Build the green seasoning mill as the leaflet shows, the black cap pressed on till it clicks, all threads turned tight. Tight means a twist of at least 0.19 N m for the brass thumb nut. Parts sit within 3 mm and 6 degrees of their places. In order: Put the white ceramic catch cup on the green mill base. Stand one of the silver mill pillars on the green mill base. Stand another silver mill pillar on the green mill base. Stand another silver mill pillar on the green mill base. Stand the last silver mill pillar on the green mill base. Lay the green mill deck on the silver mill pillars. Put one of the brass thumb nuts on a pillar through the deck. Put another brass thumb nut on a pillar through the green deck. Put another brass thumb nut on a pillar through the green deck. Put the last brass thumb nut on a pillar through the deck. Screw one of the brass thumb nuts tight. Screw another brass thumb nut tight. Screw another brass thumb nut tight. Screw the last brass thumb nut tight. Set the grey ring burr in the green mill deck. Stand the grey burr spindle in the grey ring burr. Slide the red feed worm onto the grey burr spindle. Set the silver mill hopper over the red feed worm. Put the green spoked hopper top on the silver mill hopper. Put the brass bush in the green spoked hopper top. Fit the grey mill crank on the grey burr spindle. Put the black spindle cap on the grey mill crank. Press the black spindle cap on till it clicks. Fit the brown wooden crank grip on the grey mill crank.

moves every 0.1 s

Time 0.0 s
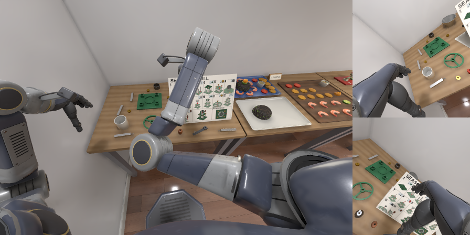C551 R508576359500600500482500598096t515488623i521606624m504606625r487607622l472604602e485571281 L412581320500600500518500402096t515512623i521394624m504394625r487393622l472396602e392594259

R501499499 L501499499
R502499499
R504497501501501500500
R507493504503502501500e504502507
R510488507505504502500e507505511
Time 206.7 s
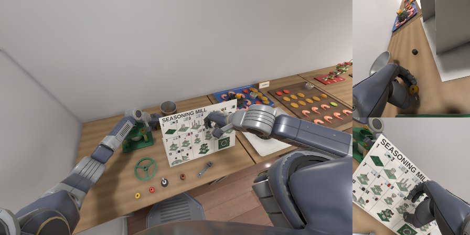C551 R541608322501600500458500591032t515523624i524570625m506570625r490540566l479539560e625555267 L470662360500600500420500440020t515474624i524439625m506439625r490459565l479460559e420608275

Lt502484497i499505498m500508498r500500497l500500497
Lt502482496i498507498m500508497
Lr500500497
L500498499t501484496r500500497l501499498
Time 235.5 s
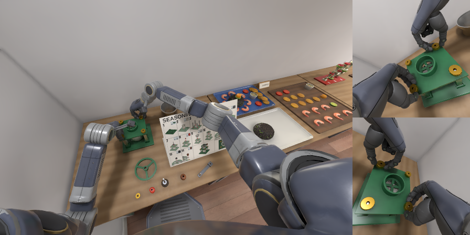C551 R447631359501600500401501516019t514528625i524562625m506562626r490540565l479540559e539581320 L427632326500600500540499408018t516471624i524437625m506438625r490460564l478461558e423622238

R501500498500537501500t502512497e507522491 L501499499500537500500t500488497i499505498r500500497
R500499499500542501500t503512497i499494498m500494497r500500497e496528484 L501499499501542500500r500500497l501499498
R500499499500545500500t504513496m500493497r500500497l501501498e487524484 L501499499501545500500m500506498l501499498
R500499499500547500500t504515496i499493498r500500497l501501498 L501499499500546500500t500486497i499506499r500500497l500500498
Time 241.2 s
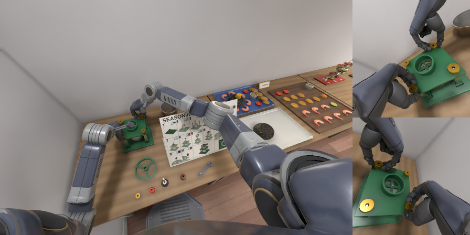C551 R446632359501600500402501521018t514529624i524561626m506561625r490541565l479539558e541581321 L427632326500600500535500406019t516472624i524438625m506437625r490459565l479461559e421622237

R500499499500540501500r500500497l501500497e501524489 L501499499500540500500t500492498i499504499m500504499r500500497
R500499499500544501500i499491498r500500497e490528484 L500499500500544500500t499490498i499505499m500505498r500500497l501500497
R500499499500546500500l500500498 L500499499500545500500t499489497
R500499499500547500500i499491497r500500497l500500498 L500499499501546499500t499487497i499506498m500506498r500500497
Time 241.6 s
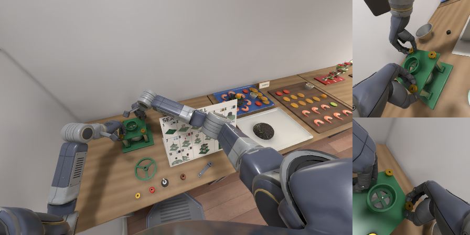C551 R446632359500600500428500569017t514529624i524561626m506561625r490541562l479539555e539590316 L427632327500600499480499402018t516472624i523439625m506438625r490459562l479461556e410616235

R501499499500547500500 L501499499500546499500t499485496i499507498r500500497l500500498
R501499499500546500500r500500497l500501498 L501499499500546500500m500507498l500500498
R500499499500546499500 L501499500500546500500m500507497r500499497l500499498
R501499499500546499500 L501499500500546499500
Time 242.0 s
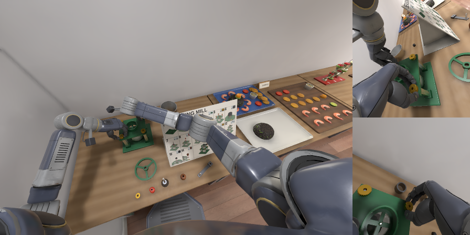C551 R447632360499600500497500600017t513529624i525560625m506561625r490540558l479540553e524588312 L427632326500600499417499444018t516471624i524438625m506438625r491459558l479461553e398607243

R501499498500535500500t504516496r500501498l500501498 L501499500500534499500
R501499498500516500500 L502499500500516500500r499499499l500499499
hold
Rt505516495r499501499l500501500
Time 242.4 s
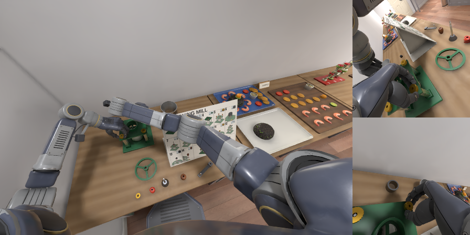C551 R447632359500600501528500596017t514529624i525561625m506561625r491541557l478541551e515585309 L428632327500600500404500472018t516471624i524439625m506438625r490458557l479459551e395602250

Lt498486496r500499499l500499499
L501499499
Re499493504 Lr500499499
Re500489507 Lt498488497i499506498m500506498
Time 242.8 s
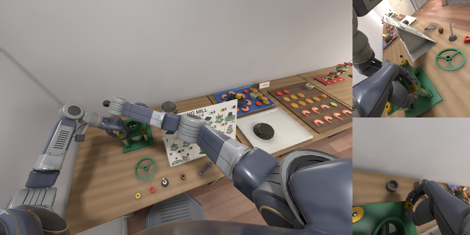C551 R447632359500600500528500596017t515529624i525561626m506561625r490542556l478542551e515584309 L427632326500600499404500472018t516471624i524439625m506438625r490457556l478458551e395602250

Re500487508 Lt498490497i500504498m500505498
Re500487507
hold
Li499504499
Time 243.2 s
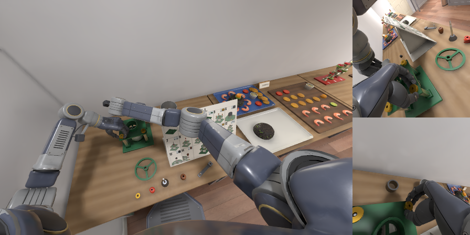C551 R447632359500600500528500596017t515529624i525561626m506561625r490542556l478542551e516579312 L427632326500600499404500472018t516471624i524439625m506438625r490457556l478458551e395602250

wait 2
R501498499t502508498i499495498m500496498 Lt499495499i500502499m500503499
Rt499500500i500499500m500499500 L501498499t501500500i501500500m500501500
Rt500499500i500502500m500502500 L501498499501500500500t500502500i500498500m500498500
R502497499500498500500t500498500i500503500m500503500 L501498499501498500500t500503500i500497500m500497500
R502498498500492500500t501497500i500504500m500504500 L501498499500491500500t499503500i500496500m500496500
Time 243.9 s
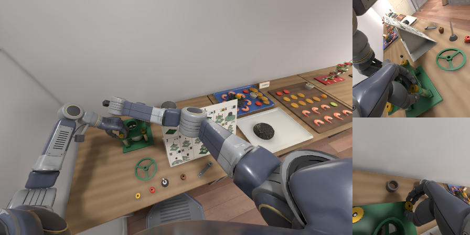C552 R447631359500600500527500596021t514527624i525563626m506563626r490542556l478542551e516579312 L427631326500600500404500471022t516474624i524436625m506436625r490457556l478458551e395602249

R502499499500483500500t501495500i500507500m500507500r500499502l500499501 L502499499500483500500m500496500e502506488
R502499499500470500500t501497500i499505500m500505500r501497503l500500503 L502499499500471500500i500497500m500497500
R502499499500460500500t500499500r500499506l500499504e539508512 L501499499500460501500i499497500m500497500r500501502l500501501
R502500499500455500500t500501500l501497504 L502499499500455500500r500502506l500502505
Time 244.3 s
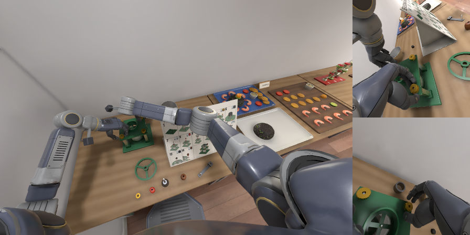C552 R447631359500600500485500599031t515523624i524569626m506569626r490540559l478541554e529582317 L427631327500600500425500434029t516476624i524433625m506432625r490457556l478458551e399608241

R501499499500454500500r500500504l501498505 L502499499500454500500r500501505l500502504
R501500499500455500500r500500502e529501506 L501500499500455500500r500501503
R501499500499457501500r500500502 L500500499500456500500r500500502l500500502
R501499500499459501500r500500502l500500502e514493505 L500499500500458500500t499500500r500500502
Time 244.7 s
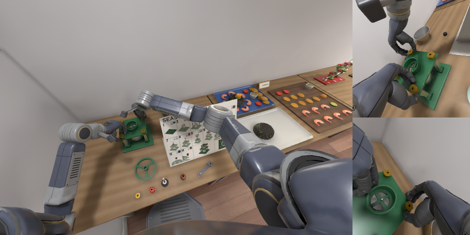C551 R447631359501600500427501568030t515524624i524569626m506569626r490540564l479539558e541583320 L427631327501600500483500401030t516476624i524431625m506431625r490459561l478460555e412618234

R501499500500460501500r500500502 L501499500500461501500r500500502
R501499499500461501500 L501500499499462501500r500500502l501500502
R501499499500462500500r500500501 L501500498499462500500i500499500r500500502
R500499499500465500500 L500499499500465501500r500500502e502500519
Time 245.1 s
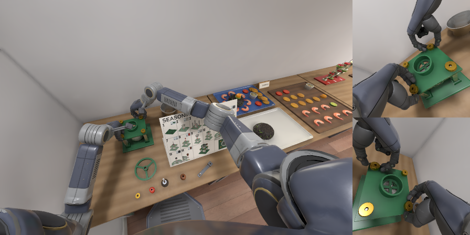C551 R447631359501600500401501516030t515524624i524569626m506569626r490540566l478539560e540582320 L427631326501600500540500408030t515476624i524431625m506431625r490459564l479460557e420621238

R500499499500479501500 L500499499501479501500l500500502
R500499498 Lr500501501
R501499498501499500500 L500500499r500501501
hold
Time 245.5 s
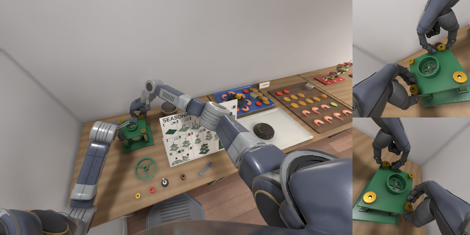C552 R446631359500600500400500497030t515524624i524569626m506569626r490540566l478539560e537580320 L427631326500600501556501417031t515476624i524430625m506431625r490460566l478460559e421621241

Rt500505500i500494500m500494500 Lt500495500i500504500m500505500
L501500499499500500500
Ri500494500m500494500 Lt500495500i500504500m500505500
R501500499t500499500i500494500m500494500 L501500499t500495500i500504500m500505500
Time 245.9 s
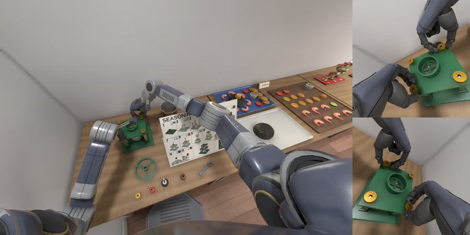C551 R446631359500600500400500497021t515527624i524564626m506564626r490540566l478539560e537580320 L427631326500600500556500417023t515472625i524434625m506435625r490460566l478460559e420621241

Ri500494500m500494500 L500501498t500501500i500504500m500505500
R502500499500501500500t500501499i500498499m500499499 L500501498500501500500t500501500i500504500m500501500
R502500499500503500500t501510498i499498498m500498498r500500499l501500499 L501500499500503500500i500505500
R502500499500509500500t501516496i499496498m500497497r500500497l501500497 L501500499500509500500t500494499i500501500m500503499
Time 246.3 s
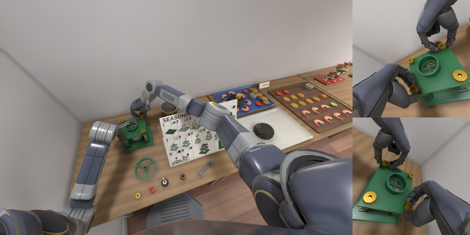C551 R447631359500600500400500499020t515527624i524561625m506561625r490540566l479539560e537581320 L427632326500600500555500416021t515473625i524438626m506437626r490460566l478460559e421621240

R502500498500517500500t502518495i498493498m500493497 L502500499500517500500t501488497i499503499m500506498r500499498l501500498
R501500498500529500500t502516496r500500497e511512497 L502499499500529500500r500500497
R500500498500538500500i498492498r500500497l501500497e505522490 L501499499500538500500t501487497i499504498l501500497
R500499499500543500500m499492497e494529484 L500499499500543500500t500488497i499505498m499506498r500500497
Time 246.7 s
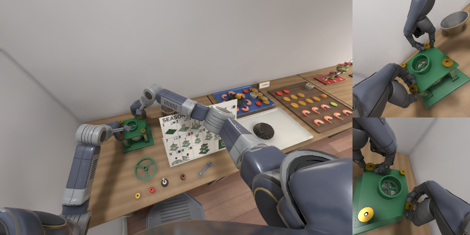C551 R447632359500600500408500538017t514529624i524562625m507562625r490540562l479539556e542586318 L427632326500600499517499402018t516471624i523438625m507438625r490460563l479460557e418621235

R500500499500545500500r500500497e486523484 L501499499500545500500r500500497l500500498
R501500500501546500500r500500497l500500498 L501499499500546499500t500486496i499506498m499507497r500500497l500500498
R501500500501546500500 L501499499500546499500t500485496i499507498m500508497r500500497l500500498
R501500499500547500500 L501499499500546499500t500484495l500499498
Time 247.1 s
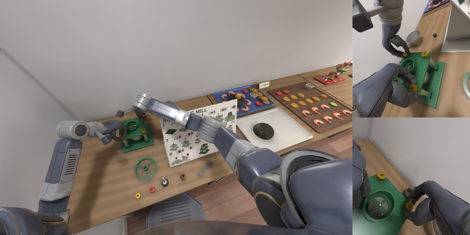C551 R447632359500600500452500588017t514529624i524561626m506561625r490540559l479539554e535593313 L427632326500600499451499413018t516471624i523438625m506438625r490460560l479460555e405613236

R501499499500547499500r500501498l500501498 L501499499500546499500t499484495r500499497l500499498
R501499499500547499500e457483492 L501499499500546499500l500499498
R502499499500544500500 L502499499501544499500
R502499498500529500500t503515496r499501499l500501499 L502498500501529500500t499485496r499499499l500499498e489482523
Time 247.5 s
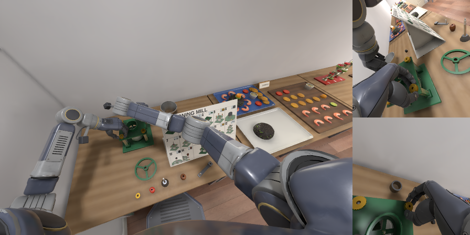C551 R447631359500600500519500598017t514529624i523561626m506561625r491540557l479540552e518587309 L427632326500600499407500463017t516470624i523437625m506438626r490459557l478459552e395603248

R502499498500511499500 L502498500500511500500t499488496i499506498
Lt498489497m500507497
R502499498500500500500r500502499l500501499 Lt498490497i499505498m500506497r500499499
Rt502513497i499493498m500494498 Lt498489497
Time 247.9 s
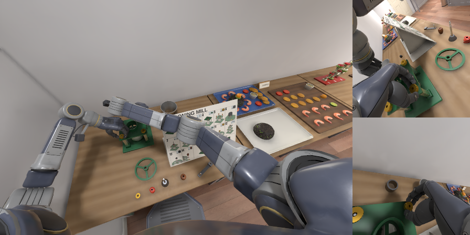C551 R447631359500600500529500596017t515529624i524561626m506561625r490541556l478541551e515585308 L427632326500600499404500472018t516471624i523438625m506438625r490458557l478458551e394601250

Rt502510497i499494498m500495498 Li500504499r500498499
Re499495502
R501499499e500490506
Re501487508
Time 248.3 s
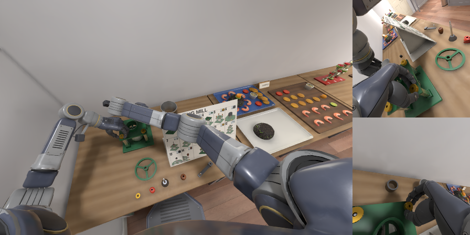C551 R447631359500600500528500596018t515529624i524561626m506562625r490543556l478542550e515584309 L427632326500600499404500472018t515471624i524438625m506438625r490457556l478458551e394601250

Re501486508
R501499499e501486507
Re500486506
hold
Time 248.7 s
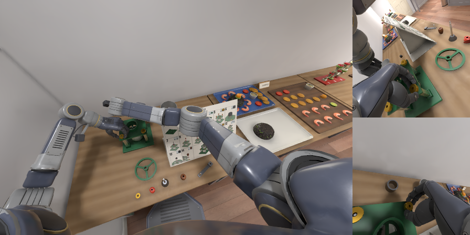C551 R447632359500600500528499596018t515529624i524561626m506562625r490543556l478542550e516578313 L427632326500600499404500472018t515471624i524438625m506438625r490457556l478458551e394601250

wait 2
Rt501506499i500497499m500497499 Lt499494499i499502500m500503499
Rt500501500i500499500m500499500 L501498499501500501500t500499500i500501500m500501500
Rt500499500i500501500m500501500 Lt500501500i500499500m500499500
R501499499500498500500t500498500i500503500m500503500 L502498499501498500500t500502500i500497500m500497500
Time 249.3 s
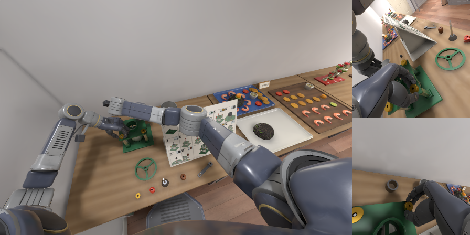C551 R447632359500600500528500596019t515528624i524562626m506562626r490543556l478542550e516578313 L427632326500600500404500472020t516472625i524437626m506438626r490457556l478458551e394601249

R501499499500491500500t500496500i500504500m500504500 L502498499500491500500t500504500i500496500m500496500
R502499499500483501500t500495500i500507500m500506500r500499502l500499501 L501499499500483500500t500504500i500495500m500494500r500501502l500501501
R502499499500471501500t500498500m500505500r500499504l500499503e532506513 L501499499500471500500t500503500r500502503l500501504
R502500499500460500500i500503500r500498507l501498506 L502499499500460500500t500501500r500502507l500501503
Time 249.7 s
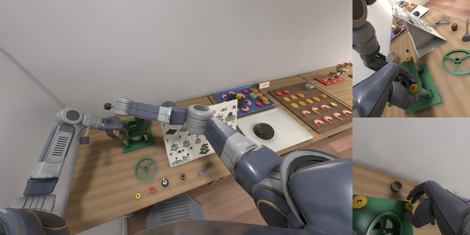C551 R447631359500600500502500600030t514523624i524569626m506568626r490542557l478541552e525579316 L428631326500600500415500448030t516476625i524432625m506432626r490458557l478459552e397605244

R502499499500455500500l500499504 L502499499500455500500r500501504l501501506
R501499498500454500500r500499503e537503508 L501499499501454500500l500500503
R501499499500455500500r500500502l500500502 L501500499500455500500t500499500r500500502l500500503
R501499500499456501500r500500502 L500500500500456500500l500500502
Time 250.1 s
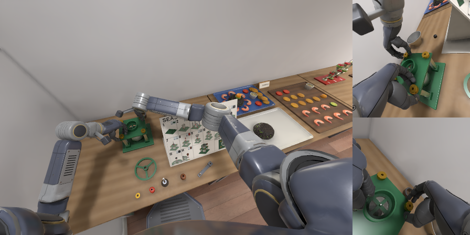C551 R447631359501600500439500579031t515524624i524569626m506570626r490540563l478540556e540581321 L427631326500600500467500406030t515476625i524431625m506431625r490459562l478460557e408615235

R501499500499458501500e514495504 L500499500500458501500i499499500r500500502e524513500
R501499500500461501500r500500502l501500502 L501499499500461501500r500500502
R501498500500462501500r500500502 L501500499500462500500
R501499499500462500500 L500500499500462500500r500500502l501501501
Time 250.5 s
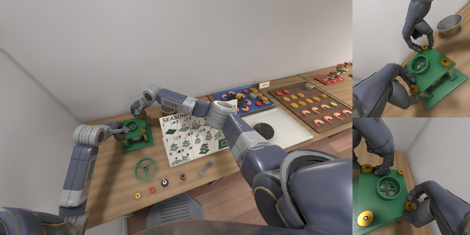C551 R447631359500600500407500537031t515524624i524569626m506570626r490540565l478540558e543580321 L427631327500600501519501402030t516476625i523431625m506431625r490459564l478460558e418621236

R500499499500465500500l500499501 L500499499500465501500r500501501e503500520
R500499498500479501500 L500500499500479501500r500501501
R500499498501493501500
L500499499500499500500
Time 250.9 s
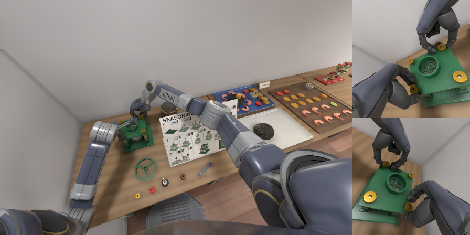C552 R446631359500600500400500498030t515524624i524569626m506570626r490540566l478539559e538579320 L427631326500600501556501417030t516476625i523430625m506431625r490460566l479461559e420621240

hold
R502499499500500500500
L501500499
Rt500505500i500494500m500495500 Lt499493500i500505500m500505500
